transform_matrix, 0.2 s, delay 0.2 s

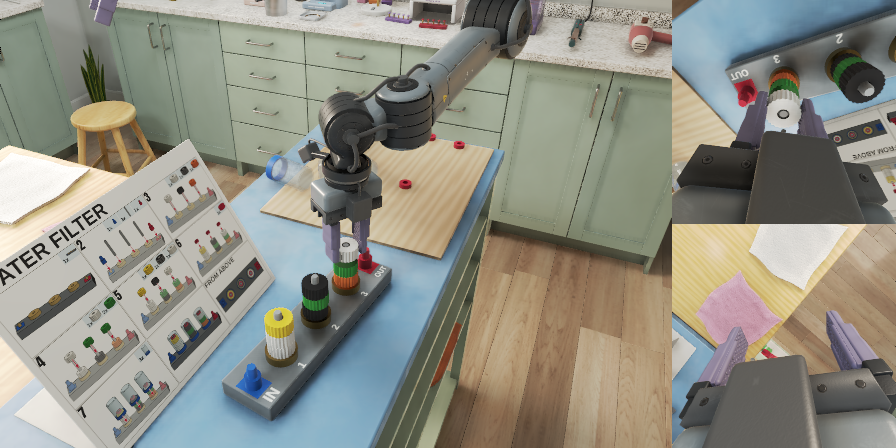R 429 -383 353, 46 -14 -88, -29 -96 0, 94. L 378 281 111, 0 0 -100, 98 -22 0, 38. Base. Camera 839 780 638, -54 -61 -58, -74 67 -1
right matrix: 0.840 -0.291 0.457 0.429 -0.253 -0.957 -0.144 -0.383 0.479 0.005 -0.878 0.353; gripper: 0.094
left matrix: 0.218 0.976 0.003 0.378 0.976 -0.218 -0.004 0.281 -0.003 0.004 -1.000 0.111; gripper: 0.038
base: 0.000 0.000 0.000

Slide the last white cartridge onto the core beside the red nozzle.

right matrix: 0.840 -0.291 0.458 0.429 -0.253 -0.957 -0.143 -0.382 0.480 0.005 -0.877 0.353
left matrix: 0.219 0.976 0.006 0.378 0.976 -0.219 -0.005 0.281 -0.003 0.007 -1.000 0.099; gripper: 0.055
